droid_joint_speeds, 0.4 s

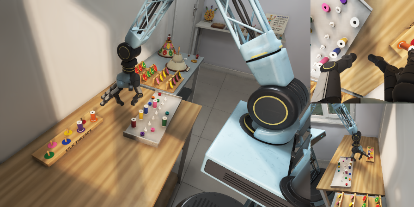R joints 10 37 12 113 -11 29 -36, 668 7 110, 3 3 -100, 70 71 5, 33, tips 0 -29 176, 30 124 157, 0 27 178, -30 122 159. Torso joints 545. Camera 94 637 713, 44 -69 -58, -81 -58 6

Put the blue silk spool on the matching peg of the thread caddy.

[0.30, -0.10, 0.01, 0.28, -0.03, -0.17, -0.24, 0.78, 0.000, 0.000, 0.000, 0.000, 0.000, 0.000, 0.000, 0.000, 0.000, 0.000, 0.000, 0.000, 0.000]
